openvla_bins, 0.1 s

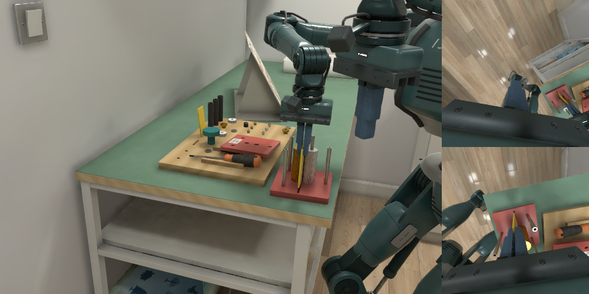R 192 5 1000, -1 92 39, -96 -12 27, 3. L 204 -25 602, -1 92 39, -45 -35 82, 0. Base. Camera 1310, 1 -92 -39

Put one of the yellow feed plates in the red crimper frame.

128 129 128 128 128 128 0 128 128 128 128 128 128 1 128 128 128
